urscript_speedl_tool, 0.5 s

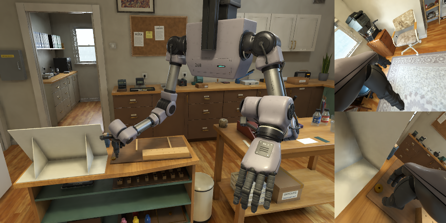R -296 576 1035, 0 100 0, -28 0 96, 39, tips 15 20 125, 23 74 126, 5 74 125, -11 40 66, -27 38 59. L 212 353 439, 0 100 0, 64 0 77, 96, tips 15 12 123, 26 -105 124, 5 -106 125, -16 -106 122, -40 -102 103. Base. Camera 1478, 0 30 95, 100 1 0

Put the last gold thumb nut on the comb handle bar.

speedl(in_tool([0.042, 0.008, 0.006, 0.00, 0.00, 0.00]), a=5) # right
rq_move(151) # right
set_thumb([0.000, 0.000, 0.000]) # right
set_index([0.000, 0.000, 0.000]) # right
set_middle([0.000, 0.000, 0.000]) # right
set_ring([0.000, 0.000, 0.000]) # right
set_little([0.000, 0.000, 0.000]) # right
speedl(in_tool([0.000, 0.000, 0.000, 0.00, 0.00, 0.00]), a=5) # left
rq_move(0) # left
set_thumb([0.000, 0.000, 0.000]) # left
set_index([0.000, 0.000, 0.000]) # left
set_middle([0.000, 0.000, 0.000]) # left
set_ring([0.000, 0.000, 0.000]) # left
set_little([0.000, 0.000, 0.000]) # left
set_base([0.000, 0.000, 0.000])
